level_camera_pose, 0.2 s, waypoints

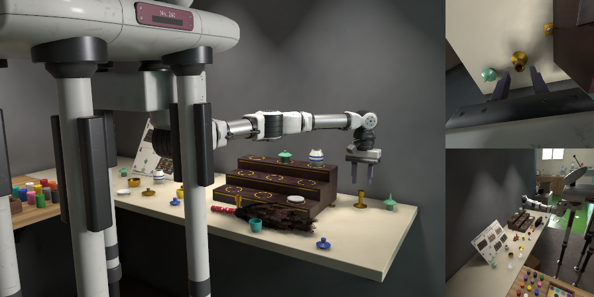R 496 389 1298, 0 100 1, -82 0 58, 41. Base. Camera 485, 0 20 98, 100 2 0
R624597574500600501418500558041 B500500500

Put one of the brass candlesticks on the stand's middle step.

R624603574500600500418500558041
